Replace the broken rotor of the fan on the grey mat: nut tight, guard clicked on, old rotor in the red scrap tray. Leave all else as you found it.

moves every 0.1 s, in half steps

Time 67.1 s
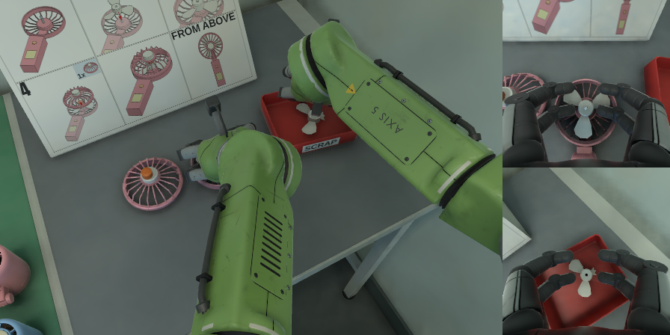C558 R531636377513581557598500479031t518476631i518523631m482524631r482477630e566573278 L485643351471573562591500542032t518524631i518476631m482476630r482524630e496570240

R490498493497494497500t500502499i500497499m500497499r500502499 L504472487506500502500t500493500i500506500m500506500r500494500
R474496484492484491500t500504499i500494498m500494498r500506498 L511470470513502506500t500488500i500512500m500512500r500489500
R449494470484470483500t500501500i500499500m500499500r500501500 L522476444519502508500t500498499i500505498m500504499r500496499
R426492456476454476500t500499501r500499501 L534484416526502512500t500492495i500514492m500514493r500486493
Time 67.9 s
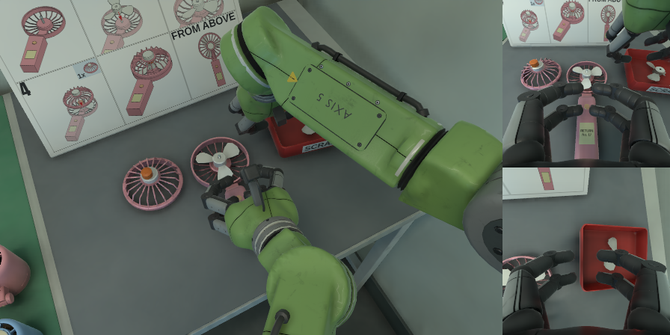C558 R507635363509591540590476535028t518477631i518522630m482522630r482478630e557569285 L495635326466550579592500540010t518514630i518488630m482488630r482512630e493576208

R404494445468432482500 L520510456515502507500t500488492i500519488m500519488r500481488
R404494445469430486500 L510510480t500497499i500503499m500503499r500497499
R404494445468428488500 L504506495504500501500t500503503i500493504m500494503r500506503
R404492445469428491500 Lr500506504
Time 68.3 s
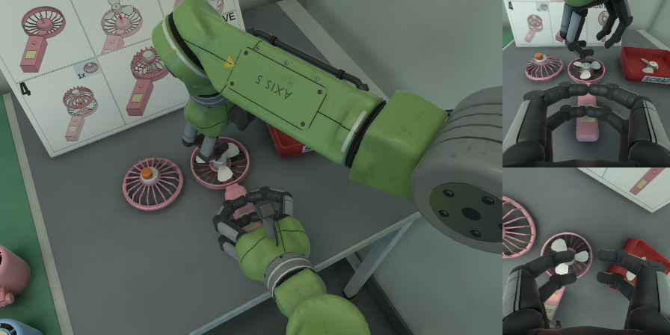C558 R487634351505597523559479578029t518477631i518522630m482522630r482478630e545564291 L498637320465544583592500539000t518510629i518494628m482493628r482508628e491577204

R404492445470428495500 Lt500502502i500494503
R404492443471430497500 Lm500498501
R415496451477438501500
R433504460480450502500
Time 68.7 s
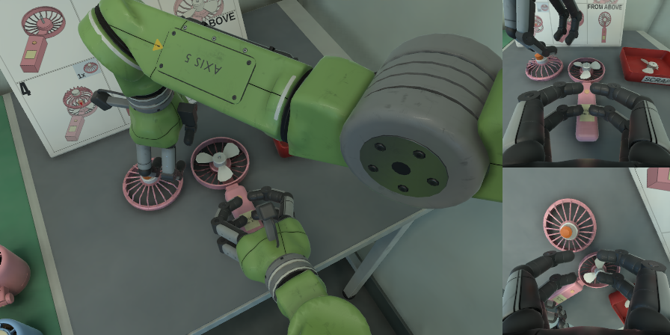C558 R468633340502600506515494599029t518477631i518522630m482522630r482478630e531557296 L498637320465544583592500539008t518512631i518488631m482488630r482512631e491577204

R460508475486466504500
R483506488
R497504495
hold
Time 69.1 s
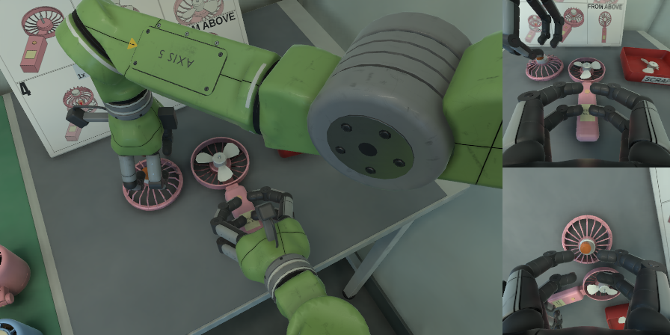C558 R462635337500600500500500600029t518477631i518522630m482522630r482478630e527555298 L498637320465544583592500539008t518512631i518488631m482488630r482512631e491577204

hold
R502500501500498500500
hold
R500500500500500500500
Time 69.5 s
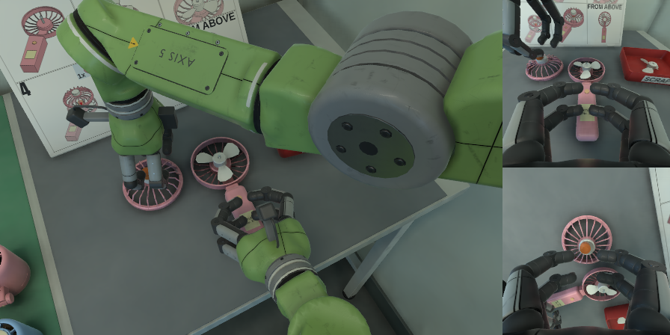C558 R462635337500600500499500600029t518477631i518522630m482522630r482478630e526555298 L498637320465544583592500539008t518512631i518488631m482488630r482512631e491577204

hold
R503498497
hold
R503498499
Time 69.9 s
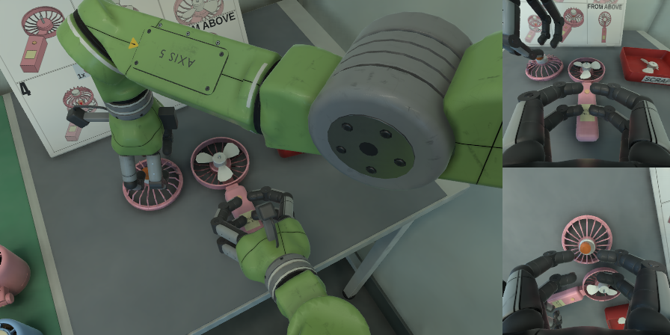C558 R462635337500600500499500600029t518477631i518522630m482522630r482478630e527555298 L498637320465544583592500539008t518512631i518488631m482488630r482512631e491577204

L503498499
hold
hold
R501500498 L503500499
R501504498 L503504499
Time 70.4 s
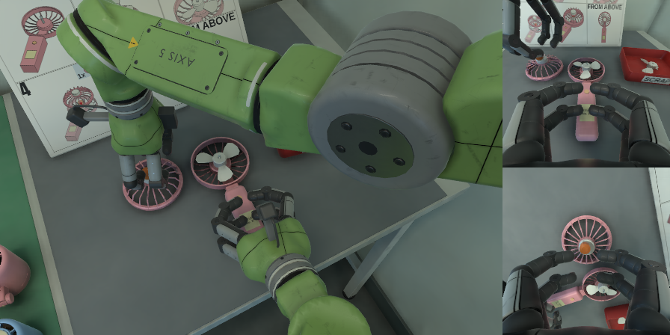C558 R462635337500600500499500600029t518477631i518522630m482522630r482478630e527555298 L498637320465544583592500539008t518512631i518488631m482488630r482512631e491577204

R501512496 L503508499
R503518497 L502512501
R503522497 L502514501
R500518500 L502514501
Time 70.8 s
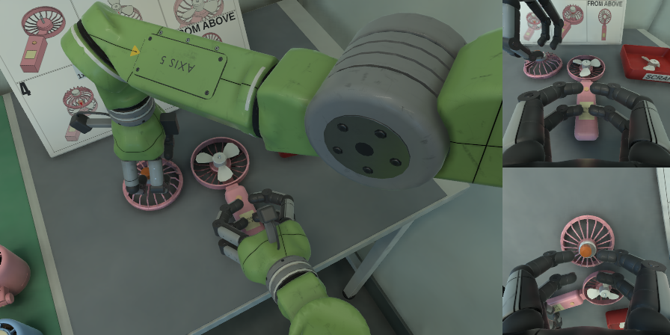C558 R462639336500600499499501600029t518477631i518522630m482522630r482478630e526555299 L498639320465544583592500539008t518512631i518488631m482488630r482512631e492577206

R500516500t500503500i500498500m500497500r500503500 L503514499498500499500
R501510498t500506500i500495500m500495500r500505500 L503514499
R503508499 L501516496
Ri500495500m500495500r500505500 L499518496
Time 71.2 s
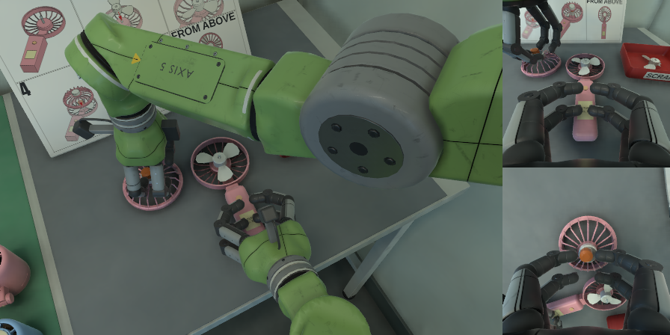C558 R462641336500600500499500600020t518482631i518518630m482519630r482481630e525556299 L498640321465544583592500539008t518512631i518488631m482487630r482510630e492577207

Rt500502500i500495500m500495500r500505500 L499522496m500501501r500502501
R502500501t500502499i500495500m500495500r500505500 Lr500503502
Rt500503499i500495500m500495500r500505500 Lm500502502
Rt500498500i500501500m500495500r500505500
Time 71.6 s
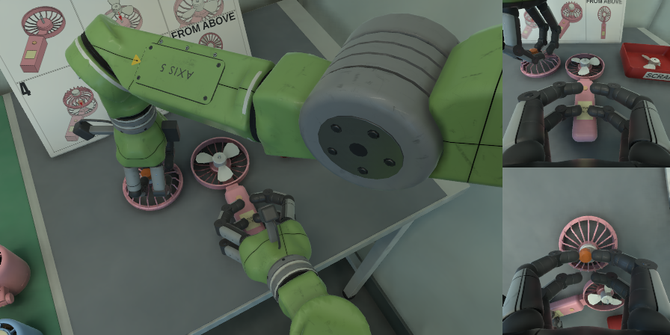C558 R462641336500600500499500600014t518484631i518514631m482513631r482487630e525556299 L499640321465544583592500539008t518512631i518488631m482487629r482510629e492577207

Rm500495500r500505500 Lm500502503r500504503
Rm500495500r500505500
Rm500495500r500505500 L498522493500498500500m500503503r500505503
R503500503t500502500i500499500m500498500r500502500 Lr500505503
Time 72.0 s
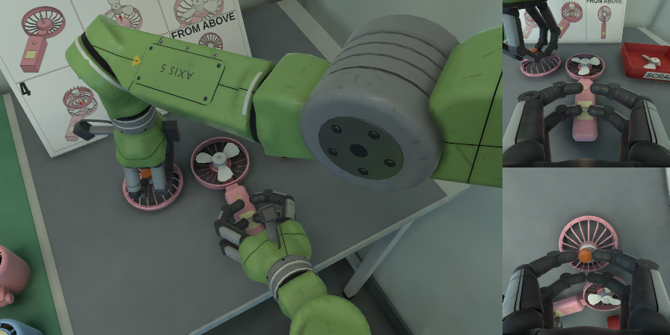C558 R462641336500600500499500600018t518482631i518516631m482508631r482493631e525556299 L498640321465544583592500539008t518512631i518488631m482487630r482510630e492578207

R503500505t500506498i500494497m500496497r500504497 Lr500505503
Rt500506500i500496500m500497500r500503500 L499522496m500502503r500505503
Rt500502499i500499499m500498499r500502499
Rt500504498i500494497m500494497r500506497 Lr500506504
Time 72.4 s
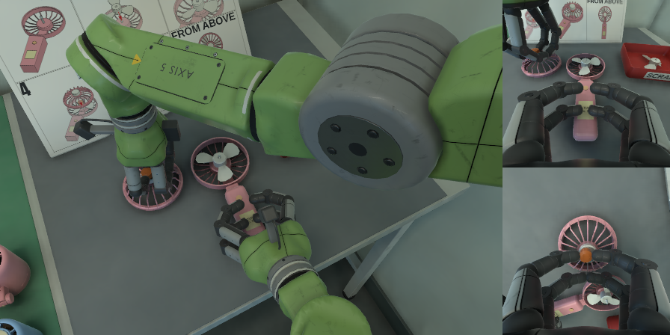C558 R462641336500600500499500600014t518485631i518515631m482507631r482493631e525556299 L498640321465544583592500539008t518512631i518488631m482488630r482511630e492578207

Rt500507495i500489493m500490493r500510493
Rt500508495i500487493m500488492r500512492
R503496503t500509496i500487494m500488493r500512493
R507492504 Lr500506504
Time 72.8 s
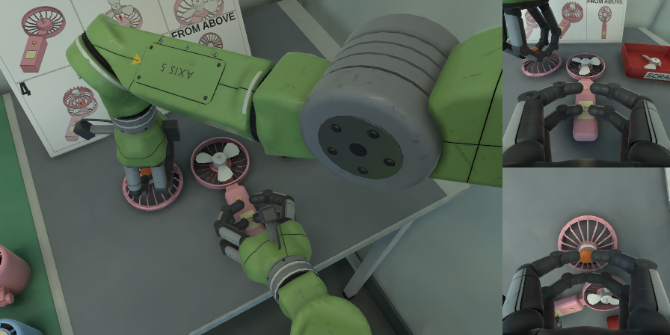C558 R462641336500600500499500600012t518486630i518514630m482506630r482494630e525556299 L498640321465544583592500539008t518512631i518488631m482488630r482511630e492578207

R515488507500504500500
R532490512500508500500 Lr500507504
R558494522500514500500
R581496529500520500500
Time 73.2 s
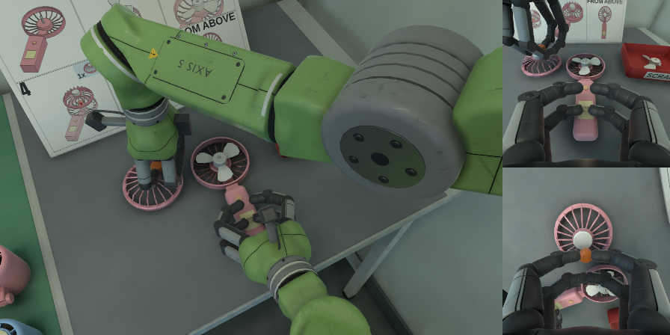C558 R468639339500600500505500600012t518486631i518514630m482506630r482494630e531558298 L498640321465544583592500539008t518512631i518488631m482488630r482511630e492578207

R591498532500522500500 Lm500501503
R589500530498522499500 Lr500507504
R583502530498520499500
R566504524501516498500
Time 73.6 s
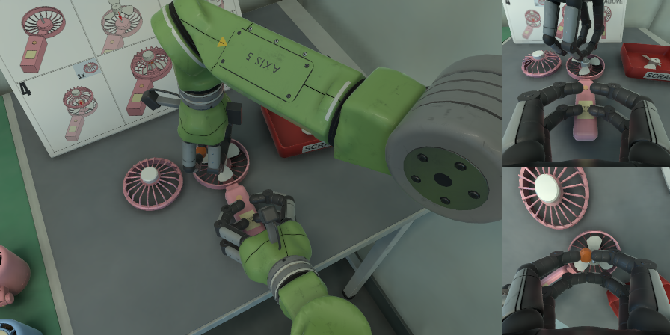C558 R486639344499600500520501598012t518486631i518514630m482506630r482494630e543562295 L499640321465544583592500539008t518512631i518488631m482488631r482511630e492578207

R540510514501510498500 Lr500507504
R517514507
R505512504
hold
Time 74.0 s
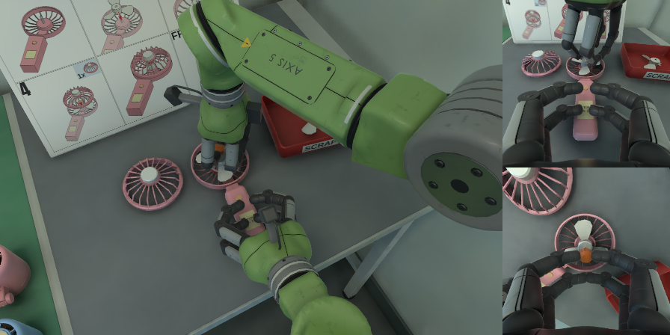C558 R491641346500600500524500597012t518486631i518514630m482506630r482494630e546563295 L499640321465544583592500539008t518512631i518488631m482488631r482512630e492578207

Lr500508504
R499502502
hold
R501502503
hold
Lm500501502
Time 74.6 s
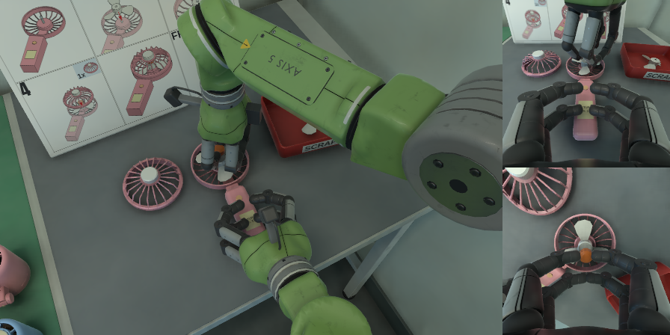C558 R491641346500600500524500597012t518486631i518514630m482506630r482494630e546563295 L499640321465544583592500539008t518512631i518488631m482488631r482512631e492578207

R501502504
Lr500507504
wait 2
R499502502
R498502499
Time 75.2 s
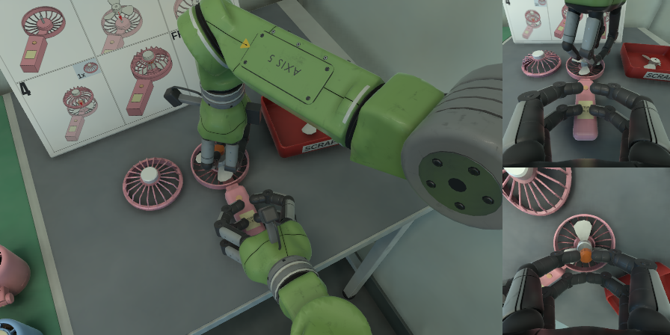C558 R491641346500600500524500597012t518486631i518514630m482506630r482494630e546563295 L499640321465544583592500539008t518512631i518488631m482488631r482512631e492578207

R498506499
R499508502
R501510503
R501510503
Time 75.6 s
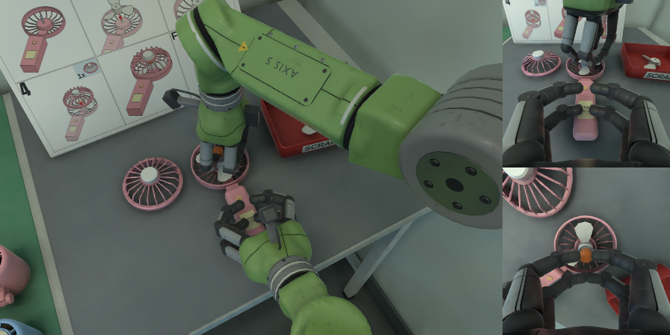C558 R490642346500600500524500597012t518486631i518514630m482506630r482494630e545563295 L499640321465544583592500539008t518512631i518488631m482488631r482512631e492578207

R501510503
R501508503
R501508503
R501510503
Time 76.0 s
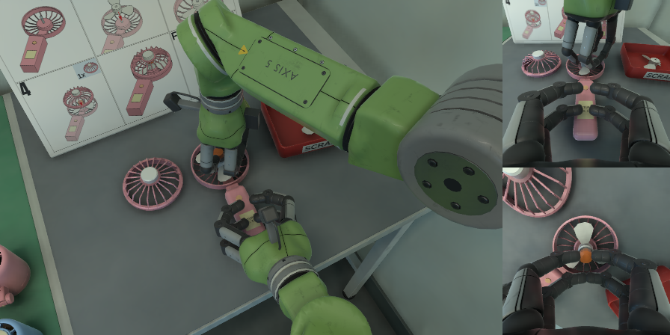C558 R490644346500600500524500597012t518486631i518514630m482506630r482494630e545563295 L499640321465544583592500539008t518512631i518488631m482488631r482512631e492578207

R501508503
R501506503
Lm500501501
R501498503
hold
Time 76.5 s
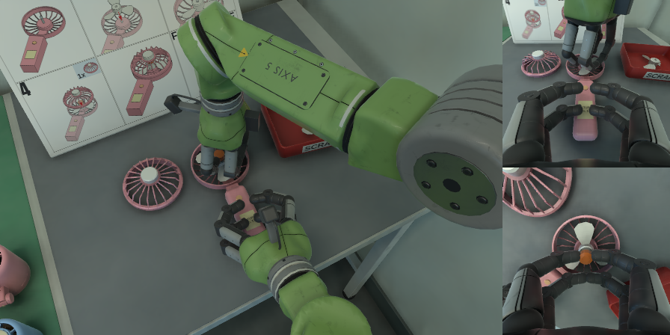C558 R491645346500600500524500597011t518486631i518514630m482506630r482494630e545564295 L499640321465544583592500539008t518512631i518488631m482488630r482512630e492578207

hold
R499498497500550500500
R495498490500600500500 Lr500507505
R491500489500624500500
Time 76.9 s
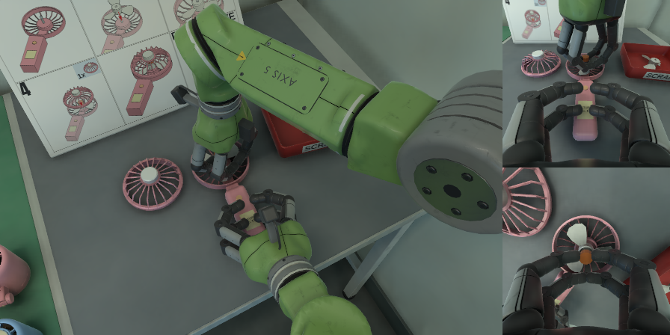C558 R490645344500600500563500577011t518486631i518514631m482506630r482494630e545564295 L499640321465544583592500539008t518512631i518488631m482488630r482512630e492578207

R488500492500626500500
R485500495500628500500
R484500497500628500500
R483500501502626501500
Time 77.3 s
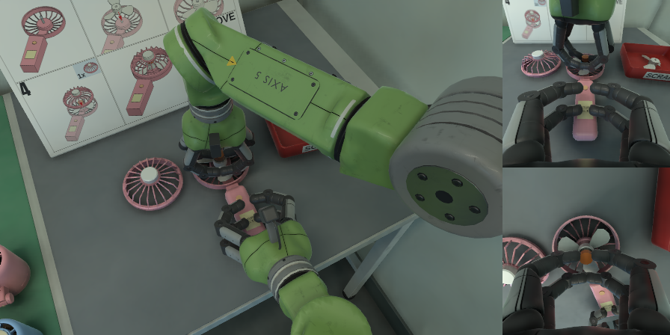C558 R486645343500600500600500498011t518487631i518514631m482506630r482494630e544566294 L499640321465544583592500539008t518512631i518488631m482487630r482512630e492578207

R484500505500626500500 Lm500502502
R484500510500626500500
R485500514500626500500
R488500517500626500500
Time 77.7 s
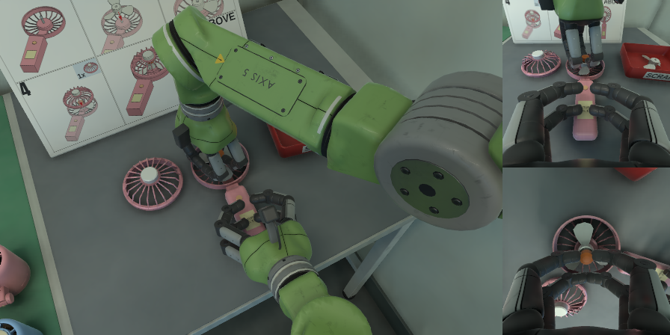C558 R483645344500600500561500421011t518487631i518514631m482506630r482494630e541566296 L499640321465544583592500539008t518512631i518488631m482488631r482512631e492578207

R492500519500626500500
R496500520500626500500
R500500521500626500500
R504500520500626500500
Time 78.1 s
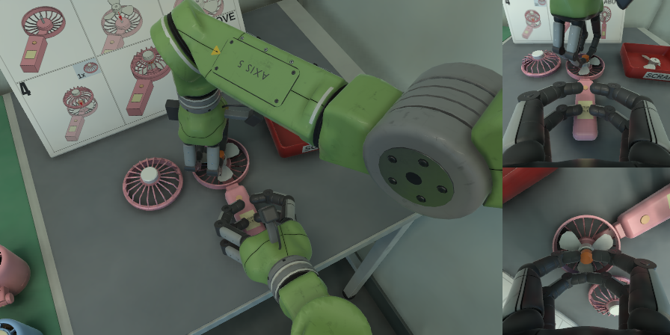C558 R483645348500600500476500403011t518487631i518514631m482506630r482494630e539566299 L499640321465544583592500539008t518512631i518488631m482488631r482512631e492578207

R507500519500626500500
R511500518500626500500
R514500515500626500500 Lm500502501
R515500511500626500500
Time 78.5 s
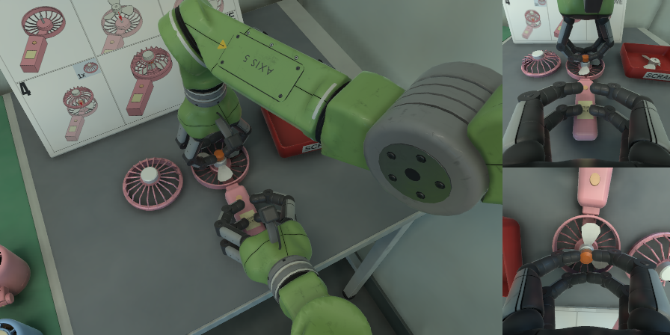C558 R485645350500600500415500448011t518487631i518514631m482506630r482494630e540567300 L499640321465544583592500539008t518512631i518488631m482488631r482512631e492578207

R517500507500626500500
R518500503500626500500
R518500501500626500500t500506496i500490494m500490494r500509494
R518500497499626502500t500502499i500496498m500497498r500503498
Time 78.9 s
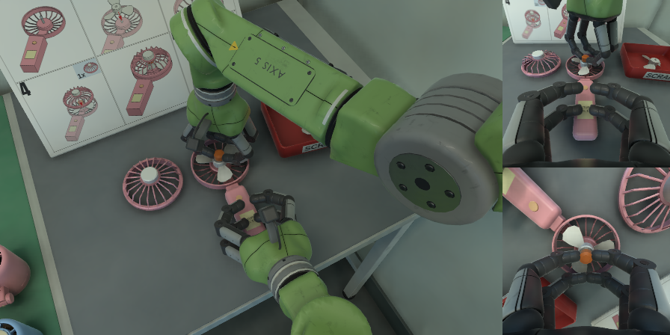C558 R488645351500600500410500544012t518486631i518514631m482506630r482494630e542569298 L499640321465544583592500539008t518512631i518488631m482488631r482512631e492578207

R514500494499618502500t500499500i500501500m500501500r500499500
R509500497500576500500
R504502499498532499500t500499499i500502500m500502500r500498500
Rt500499499i500503500m500502500r500498500
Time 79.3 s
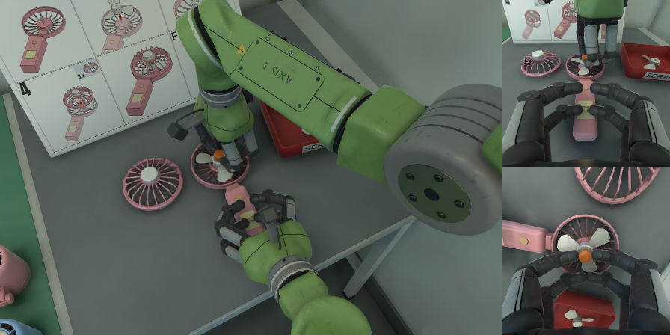C558 R490645350500600500439500579016t518483631i518515631m482508631r482492631e544570297 L499640321465544583592500539008t518512631i518488631m482488631r482512631e492578207

Rt500496500i500506500m500507500r500493500
Rt500490501i500509500m500514500r500486500
Rt500492500i500506500
Rt500498499i500502499 Lm500503501
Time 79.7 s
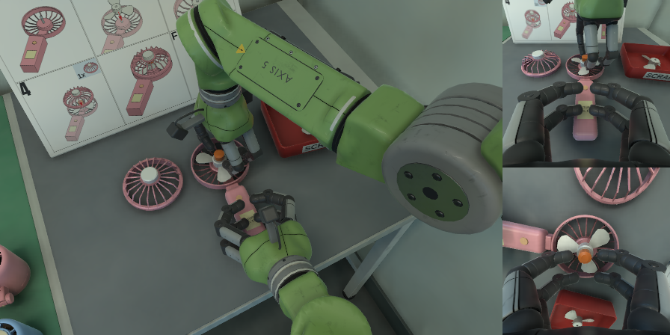C558 R490645350500600500439500579032t518475631i518523631m482520631r482480631e544570297 L499640321465544583592500539008t518512631i518488631m482488631r482512631e492578207

R502502501
Rt500503500
Ri500499500
hold
hold
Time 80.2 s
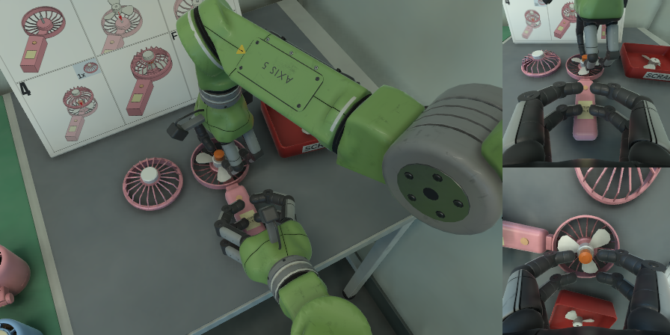C558 R490645349500600500439500579028t518478631i518522630m482522631r482478631e544570297 L499640321465544583592500539008t518512631i518488631m482488631r482512631e492578207

R496502507500450500500
R488500511500400500500
R484500512500376500500
R482500509500374500500
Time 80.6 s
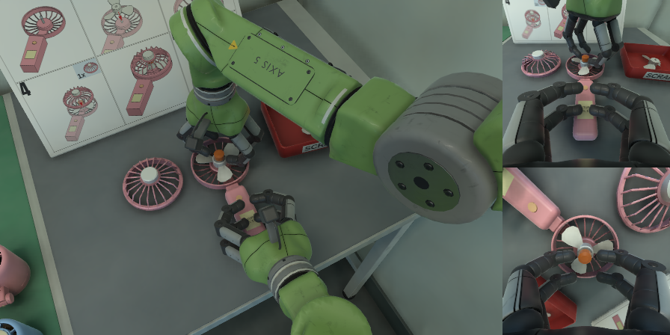C558 R487645351500600500403500524028t518478631i518522630m482522631r482478631e542569299 L499640321465544583592500539008t518512631i518488631m482488631r482512631e492578207

R482500505500374500500
R481500500500374500500
R483500495500374500500
R486500490500374500500
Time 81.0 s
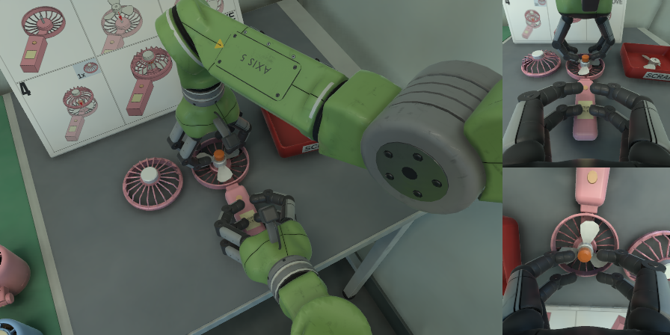C558 R483644350500600500421501439028t518478631i518522630m482522631r482478631e539567300 L499640321465544583592500539008t518512631i518488631m482488631r482512631e492578207

R489500488500374500500 Lr500508505
R492502485498374499500
R496502484498374499500
R501500484499374502500
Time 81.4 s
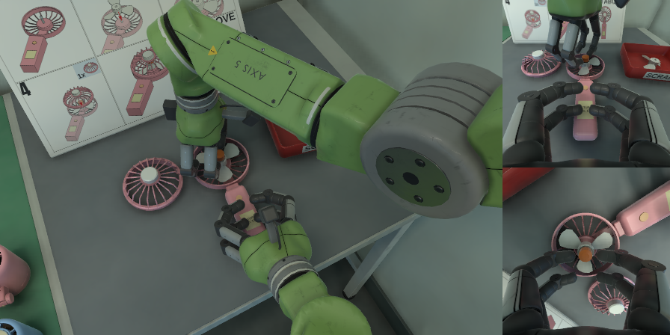C558 R482644347500600500499500400028t518478631i518522630m482522631r482478631e539566299 L499640321465544583592500539008t518512631i518488631m482488631r482512631e492578207

R505500483499374502500e510496486 Le503504505
R509500484500374500500
R512500487500374500500 Lm500503500
R516502490500374500500
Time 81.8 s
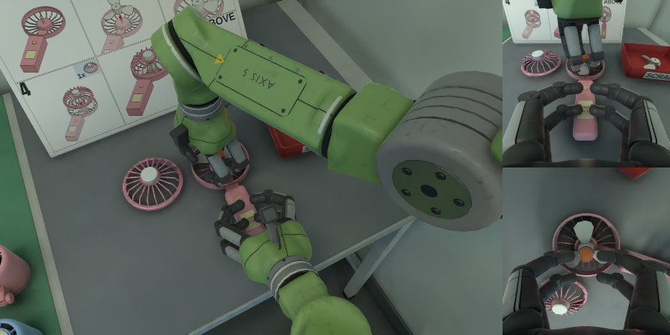C558 R484644343500600500577500436028t518478631i518522630m482522631r482478631e541566296 L499640321465544583592500539008t518512631i518488631m482488631r482512631e492578207

R517502493500374500500
R520502496500374500500
R521500500500374500500
R521500506500374500500t500503500i500497500m500497500r500503500
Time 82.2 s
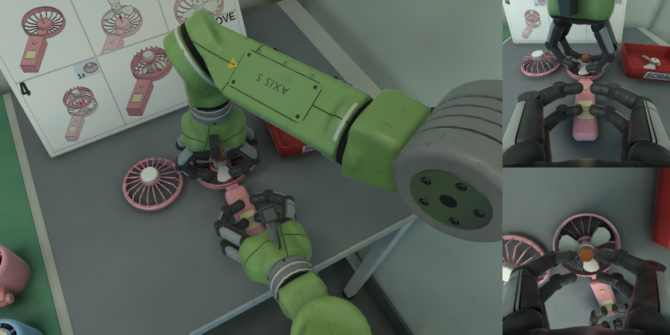C558 R487644342500600500598500521028t518478631i518522630m482522631r482478631e544566294 L499640321465544583592500539008t518512631i518488631m482488631r482512631e492578207

R520500510500374500500t500505500i500495500m500495500r500505500
R517502514500374500500m500495500r500505500
R514502515500374500500t500504500i500495500m500495500r500505500 Lr500507505
R511500518500380500500i500495500m500495500r500505500
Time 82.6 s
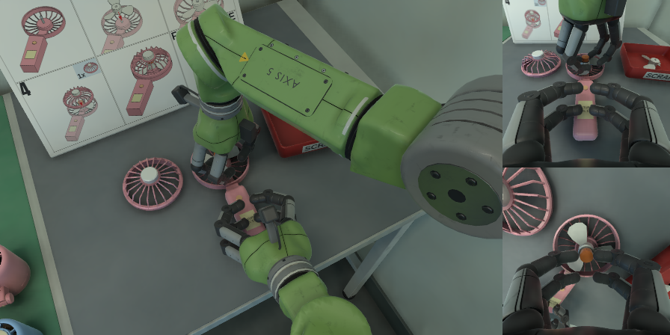C558 R490644345499600500545500589017t518484631i518517631m482516631r482484631e546565294 L499640321465544583592500539008t518512631i518488631m482488631r482512631e492578207

R506500514500422500500t500503500i500500501m500495500r500505500
R502502507t500500499i500501500m500495500r500505500
Rt500498499m500495500r500505500
Rm500495500r500505500
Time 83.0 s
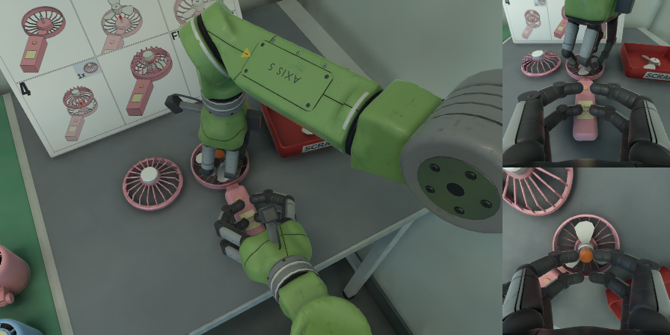C558 R491644346500600500523500597018t518483630i518517631m482510631r482490631e546564295 L499640321465544583592500539008t518512631i518488631m482488631r482512631e492578207

Rm500495500r500505500
Rm500495500r500505500
R500500500498508499500t500504499i500496498m500497498r500503498
R497500495498548499500t500509497i500489495m500491494r500509494
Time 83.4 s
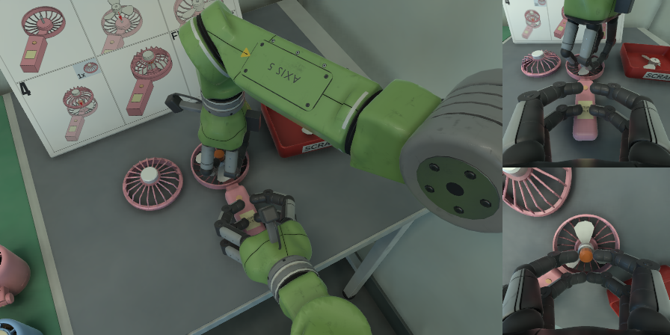C558 R491644345500600500528500596016t518484630i518516630m482507630r482494630e546564295 L499640321465544583592500539008t518512631i518488631m482488631r482512631e492578207

R495502490500594500500t500506501i500498500m500497500r500503500
R491502487500620500500t500502500i500498499m500497499r500503499
R489502488500626500500t500505497i500491496m500492495r500508495
R485502493500628500500t500509494i500484491m500485490r500515490
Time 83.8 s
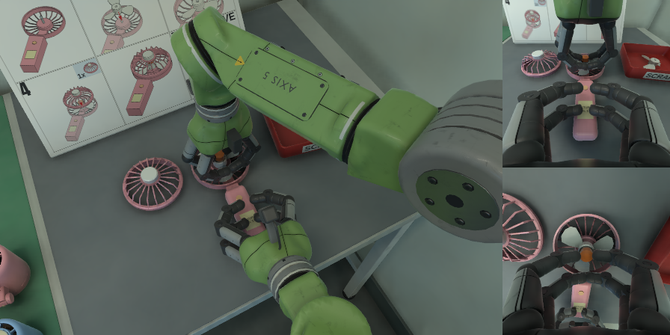C558 R488644343500600500590500543013t518486630i518515630m482506630r482494630e546566293 L499640321465544583592500539008t518512631i518488631m482488631r482512631e492578207

R482502497500626500500t500510493i500483490m500484489r500516489
R481502500498626499500t500511494i500483491 Lr500508505
R482502505498626499500m500483489r500517489 Lm500504500
R483502507500626500500t501511494
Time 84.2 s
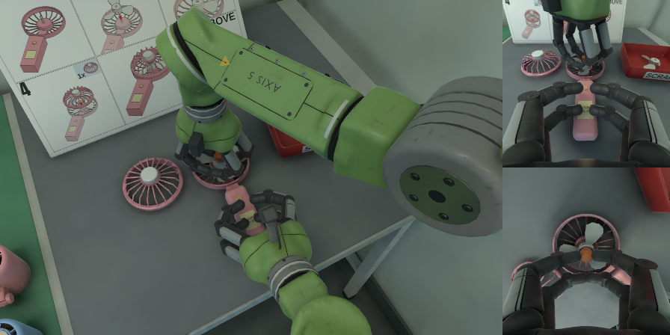C558 R485644343500600500590500457012t518487630i518515630m482506630r482494630e543566295 L499640321465544583592500539008t518512631i518488631m482488631r482512631e492578207

R486502512500626500500
R489502515500628500500
R492502519500628500500
R496502520500626500500
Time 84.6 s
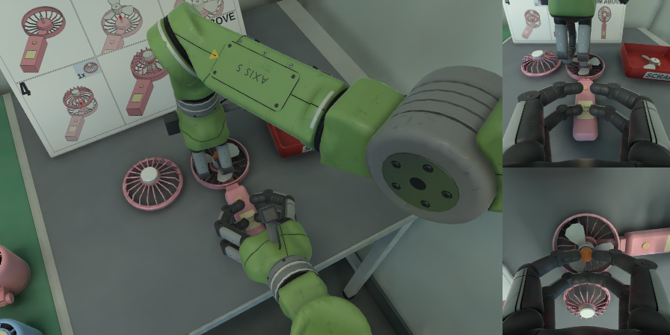C558 R482644346501600500522500403012t519487630i518515630m482506631r482494630e540566297 L499640321465544583592500539008t518512631i518488631m482488631r482512631e492578207

R500502521499626502500
R504502520502626501500
R507502517500626500500
R512502516500626500500
